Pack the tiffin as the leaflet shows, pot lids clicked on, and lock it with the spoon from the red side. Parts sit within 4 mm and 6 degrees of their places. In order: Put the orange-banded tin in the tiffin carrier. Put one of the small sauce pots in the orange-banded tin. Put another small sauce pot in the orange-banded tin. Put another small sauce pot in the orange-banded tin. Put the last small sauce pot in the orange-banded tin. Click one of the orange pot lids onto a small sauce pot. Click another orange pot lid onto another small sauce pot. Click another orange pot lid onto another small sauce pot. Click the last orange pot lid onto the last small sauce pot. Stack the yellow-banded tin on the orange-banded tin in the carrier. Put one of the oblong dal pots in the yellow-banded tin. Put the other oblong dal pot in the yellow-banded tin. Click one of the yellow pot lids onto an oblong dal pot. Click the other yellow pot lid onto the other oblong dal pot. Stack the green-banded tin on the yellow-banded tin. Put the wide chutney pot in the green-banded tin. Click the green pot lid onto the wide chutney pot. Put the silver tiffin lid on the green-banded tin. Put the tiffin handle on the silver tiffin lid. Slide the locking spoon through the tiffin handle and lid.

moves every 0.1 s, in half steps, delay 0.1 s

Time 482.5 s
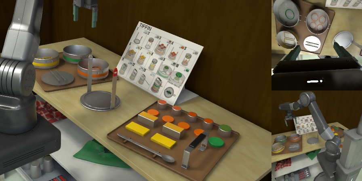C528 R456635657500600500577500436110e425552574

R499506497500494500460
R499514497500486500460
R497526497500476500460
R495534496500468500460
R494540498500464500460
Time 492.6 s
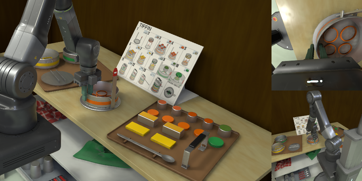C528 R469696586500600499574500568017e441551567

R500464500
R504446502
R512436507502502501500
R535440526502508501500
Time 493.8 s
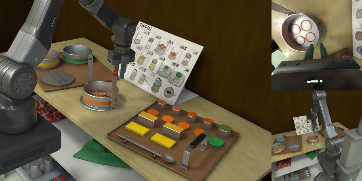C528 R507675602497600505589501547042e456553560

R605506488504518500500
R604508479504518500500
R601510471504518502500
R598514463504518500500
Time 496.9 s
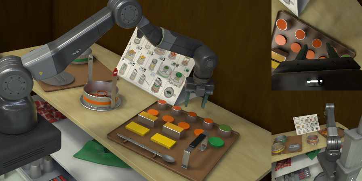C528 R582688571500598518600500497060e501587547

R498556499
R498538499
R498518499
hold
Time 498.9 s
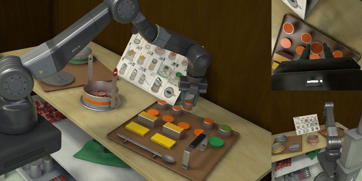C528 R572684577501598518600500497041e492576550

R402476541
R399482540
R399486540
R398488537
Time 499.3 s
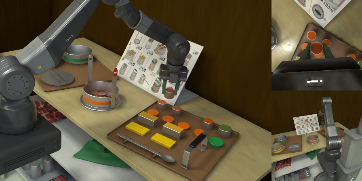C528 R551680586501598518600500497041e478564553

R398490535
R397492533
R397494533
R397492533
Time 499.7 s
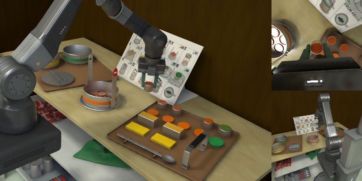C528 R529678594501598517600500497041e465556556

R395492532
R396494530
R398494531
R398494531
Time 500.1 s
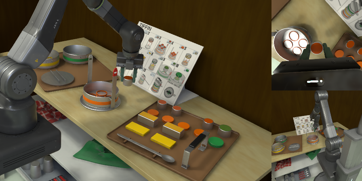C528 R509677601501598517600500497041e455551557

R403494529
R420494525
R438494517
R463496510
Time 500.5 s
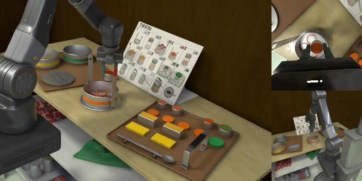C528 R488676608501598517600500497041e443547558

R481496505
R493498501
hold
hold
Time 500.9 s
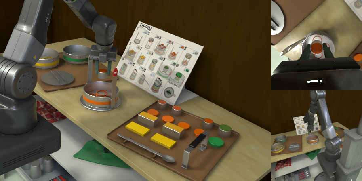C528 R483676610500598517600500497041e440546558

hold
hold
hold
R502498496
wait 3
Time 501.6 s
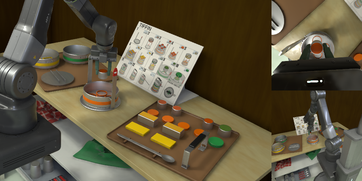C528 R483676609500598517600500497041e440546558

R498510499
R498524499500498500500
R498548499
R499566497
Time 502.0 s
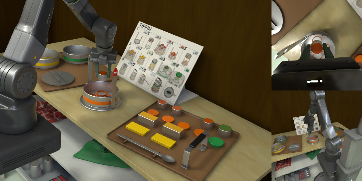C528 R483679610500598517600500498041e441547560

R501568498
R499558497
R499542497
R499526497
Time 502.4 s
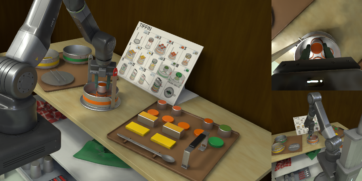C528 R483694609500598517600500498041e447555569

R499512497
R498506499500500500510
hold
hold
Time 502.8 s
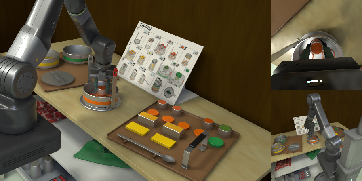C528 R483697610500598517600500498041e448557572

R501500498
hold
hold
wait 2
R499482497
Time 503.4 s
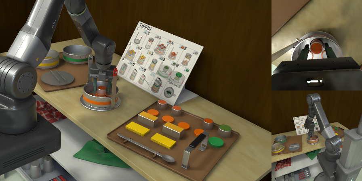C528 R483697610500598517600500498051e449557572

R501462498
R511440494498500499500
R530430491496500500500
R560442482491500501500
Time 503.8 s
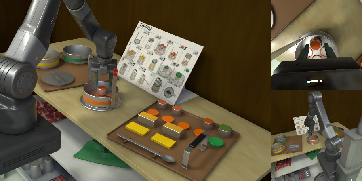C528 R485687609500599516600500498051e446553567

R588464476487500499500
R603484472485500500500
R606496471483500499505
R604502470483500499500
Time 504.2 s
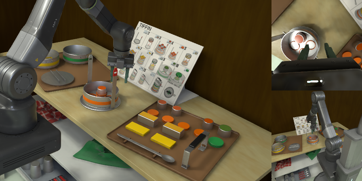C528 R508681603500600505600500498051e456555563

R601506471486500498500
R603506472486500498500
R603506472485500500500
R602506474485500500500
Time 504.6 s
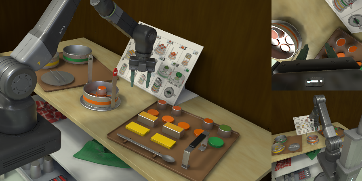C528 R531682596499600493600501498056e469564565

R599506477486500498500
R582506480488500497500
R560506486492500499500
R536502491494500500500
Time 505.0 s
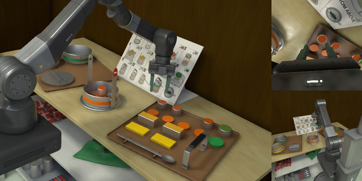C528 R549684592499599484600501498056e480575567

R517500496
R505498498
hold
R498500499
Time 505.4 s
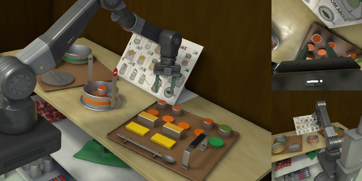C528 R552684591499598483600500498056e482577567

hold
hold
hold
R497498501
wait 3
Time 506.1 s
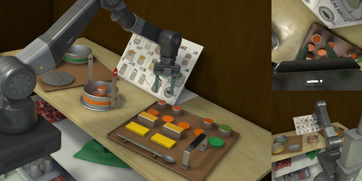C528 R551684592499598483600500498056e482577567

R498510499
R498526499
R498548499
R500562500
R498556499
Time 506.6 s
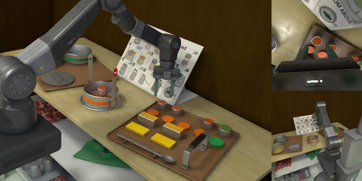C528 R551690592499598483600500498056e483580569

R498538499
R498518499
hold
hold
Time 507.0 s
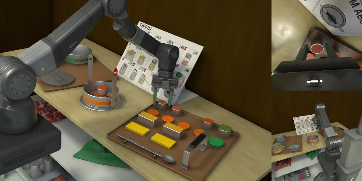C528 R551699592499598483600500498056e486585571

R498498499501500498472
hold
R498500499500500500500
hold
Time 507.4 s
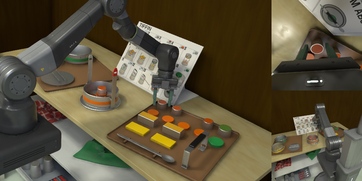C528 R551699592500599483600500498050e486584570

hold
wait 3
R498484499
R494468498
R470454498
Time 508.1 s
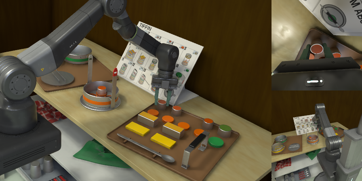C528 R551698592500599483600500498041e485582570

R440448499
R418450500
R404458501
R399466503
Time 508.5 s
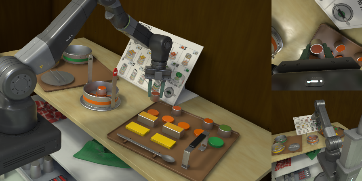C528 R537687592500599483600500498041e473569568

R397470507
R396474510
R396476510
R395476508
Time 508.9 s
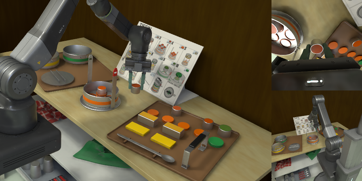C528 R515681594500599483600499498041e458558566

R396476504
R399480492
R405484477
R426488471
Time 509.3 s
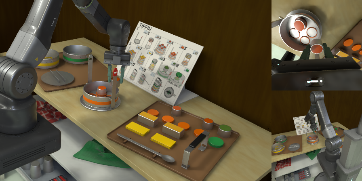C528 R492677594500598483600499498041e445550562

R448492469
R469496476
R484498487
R493498495
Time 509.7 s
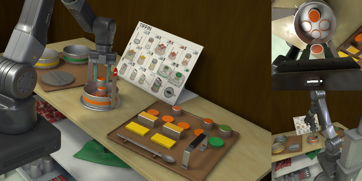C528 R482676589500599483600500498041e440546558

hold
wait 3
R501500498
hold
hold
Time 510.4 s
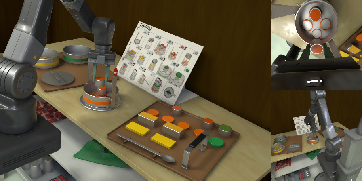C528 R482676588500598483600500498041e440546559

R499498497
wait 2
R501510498
R501524498
R501546498
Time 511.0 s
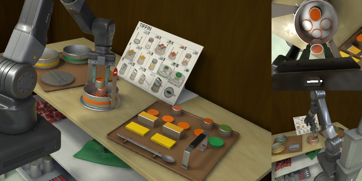C528 R482678588500598483600500498041e441547560

R501564498
R500568500
R498560499
R499542497
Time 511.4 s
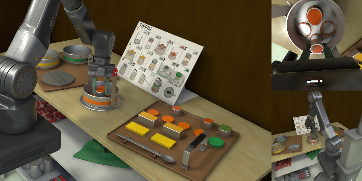C528 R482691588500598482600500498041e446553568

R499524497
R499512497
R500506500500500500510
R500502500
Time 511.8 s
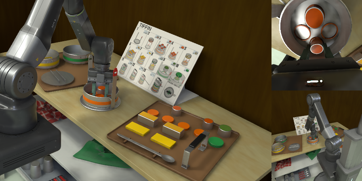C528 R482697588500598483600500498041e448557572

hold
R499500497
hold
hold
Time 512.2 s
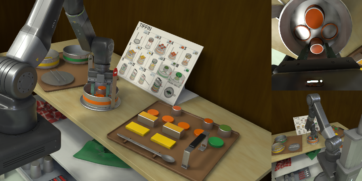C528 R482697588500598482600500498051e449557573

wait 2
R498482499
R499466502
R499454513500508500500
R502450527500518500500
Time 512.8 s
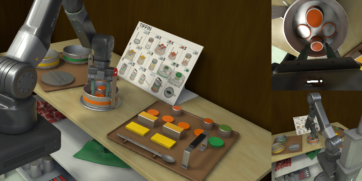C528 R482691590499598482600500495051e446554569

R510448543500528500500
R521446552500536500500
R539454551500538500500
R556464543500538500500
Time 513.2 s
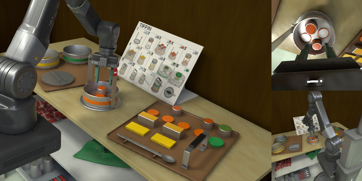C528 R488680600495598483596500471051e446553567

R570478530500538500500
R578488516500538500505
R582498502500538500500
R582506491501538498500
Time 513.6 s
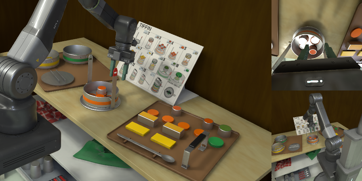C528 R504677605490598485583500445051e456558569

R581512484501538498500
R579514481502538501500
R577514476500538500500
R577514472501538498500
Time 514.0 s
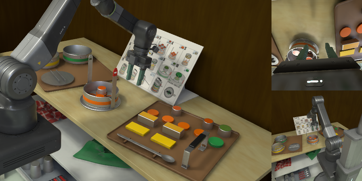C528 R520679601486598488566500425056e465564568

R575516471501538498500
R576516469500538500500
R574514468500538500500
R575512466501538498500
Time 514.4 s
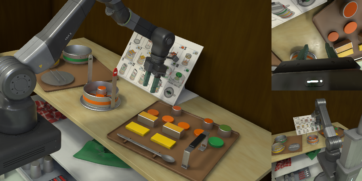C528 R539684594483598493538500408056e480573565

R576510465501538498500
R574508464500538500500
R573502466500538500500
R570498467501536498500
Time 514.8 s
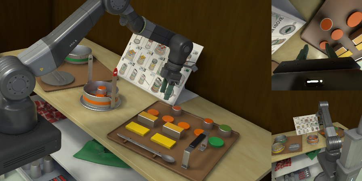C528 R556685586482598498510500400056e490581560

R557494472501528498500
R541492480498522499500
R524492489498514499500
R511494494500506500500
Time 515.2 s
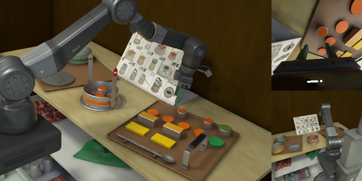C528 R566684582483598501493500400056e495585557

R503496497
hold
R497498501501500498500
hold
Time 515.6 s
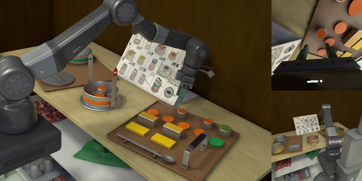C528 R567684581482598501491500400056e496586556

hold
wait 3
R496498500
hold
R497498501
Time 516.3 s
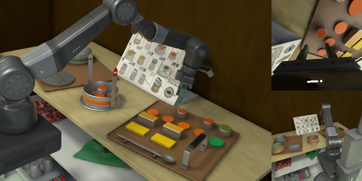C528 R566684581483599502491500400056e496586556

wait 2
R503498493500500500504
R511502483
R519516475
R522530473
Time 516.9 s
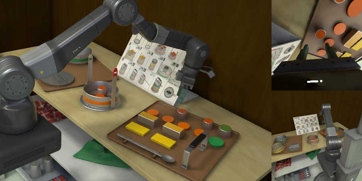C528 R568685579483598502491500400060e498588555

R517548481
R506560492
R499552497
R498534499
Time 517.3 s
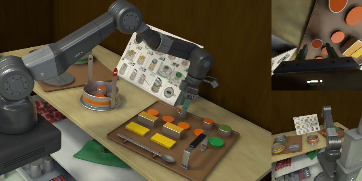C528 R571696575482598502491500400060e502595555

R498516499
hold
hold
R497496501500500500468
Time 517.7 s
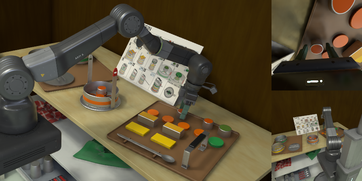C528 R572699575483598502491500400060e503596555

R497498501
hold
hold
hold
hold
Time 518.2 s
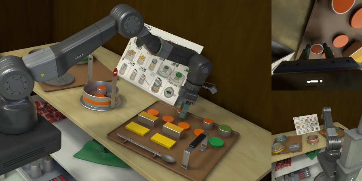C528 R572700575483598502491500400041e503596555

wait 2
R496486500
R493472501
R472462510
R446458521
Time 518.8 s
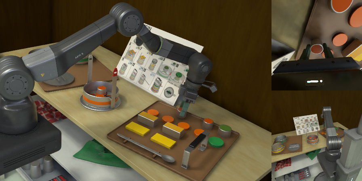C528 R571696576483598502491500400041e500592555

R425456529
R411456530
R406456532
R405456534
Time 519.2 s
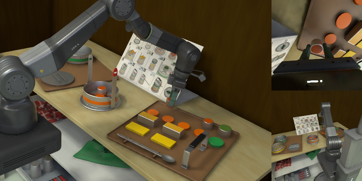C528 R556688581483599502491500400041e491580557

R405460534
R404462531
R403462529
R403464529
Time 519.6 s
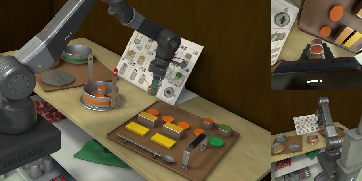C528 R533679590483599502491500400041e473563559

R401466528
R400468525
R399472523
R399478518
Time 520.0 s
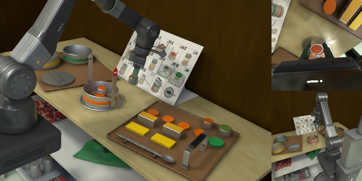C528 R512672596483599502491500400041e458553558

R397488513
R396500506
R397514502
R405524499
